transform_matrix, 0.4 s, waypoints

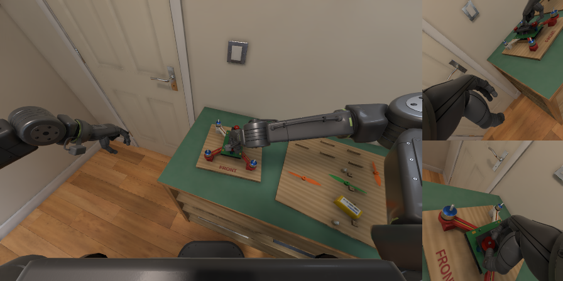R 485 -93 94, -1 0 -100, 97 22 -1, 10, tips 13 23 91, 16 53 92, 6 38 53, -9 36 47, -18 35 42. L 429 315 173, 0 0 -100, -87 50 0, 32, tips 13 -17 104, 20 -62 105, 5 -62 105, -8 -34 55, -18 -32 50. Base. Head 0 50. Camera 131 -1 562, 64 0 -77, 0 -100 0
right matrix: -0.225 0.974 -0.007 0.485 0.974 0.225 0.000 -0.093 0.002 -0.006 -1.000 0.094; gripper: 0.010; thumb: 0.013 0.023 0.091; index: 0.016 0.053 0.092; middle: 0.006 0.038 0.053; ring: -0.009 0.036 0.047; little: -0.018 0.035 0.042
left matrix: -0.496 -0.868 0.003 0.429 -0.868 0.496 0.003 0.315 -0.004 -0.001 -1.000 0.173; gripper: 0.032; thumb: 0.013 -0.017 0.104; index: 0.020 -0.062 0.105; middle: 0.005 -0.062 0.105; ring: -0.008 -0.034 0.055; little: -0.018 -0.032 0.050
base: 0.000 0.000 0.000
head: 0.002 0.871

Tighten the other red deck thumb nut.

right matrix: -0.219 0.976 -0.007 0.485 0.976 0.219 -0.001 -0.091 0.001 -0.007 -1.000 0.094; gripper: 0.000; thumb: 0.022 0.041 0.082; index: 0.018 0.037 0.082; middle: 0.006 0.037 0.054; ring: -0.009 0.035 0.047; little: -0.018 0.034 0.043
left matrix: -0.497 -0.868 0.003 0.429 -0.868 0.497 0.001 0.317 -0.003 -0.002 -1.000 0.172; index: 0.020 -0.061 0.105; ring: -0.009 -0.034 0.055; little: -0.018 -0.032 0.049
base: 0.000 0.001 0.001
